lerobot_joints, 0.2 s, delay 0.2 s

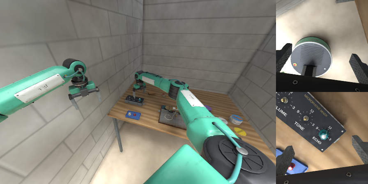R joints 79 43 -82 50 84 -86 6, 744 -486 116, 0 1 -100, 0 -100 -1, 110. L joints 95 9 -80 78 -88 102 -111, 615 -42 309, 0 0 -100, 0 -100 0, 110. Torso joints 647. Camera 127 -51 658, 68 -46 -56, -56 -83 0
{"right_j1.pos": 79.5, "right_j2.pos": 43.0, "right_j3.pos": -81.6, "right_j4.pos": 49.6, "right_j5.pos": 83.9, "right_j6.pos": -85.6, "right_j7.pos": 6.3, "right_grip.pos": 100, "left_j1.pos": 94.7, "left_j2.pos": 8.7, "left_j3.pos": -79.9, "left_j4.pos": 77.6, "left_j5.pos": -87.8, "left_j6.pos": 101.5, "left_j7.pos": -110.5, "left_grip.pos": 100, "t1.pos": 647.2}

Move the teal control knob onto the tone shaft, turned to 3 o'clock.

{"right_j1.pos": 78.7, "right_j2.pos": 43.0, "right_j3.pos": -84.1, "right_j4.pos": 49.1, "right_j5.pos": 85.4, "right_j6.pos": -82.9, "right_j7.pos": 6.0, "right_grip.pos": 35, "left_j1.pos": 94.9, "left_j2.pos": 8.6, "left_j3.pos": -79.8, "left_j4.pos": 77.4, "left_j5.pos": -87.6, "left_j6.pos": 101.7, "left_j7.pos": -110.6, "left_grip.pos": 100, "t1.pos": 644.3}
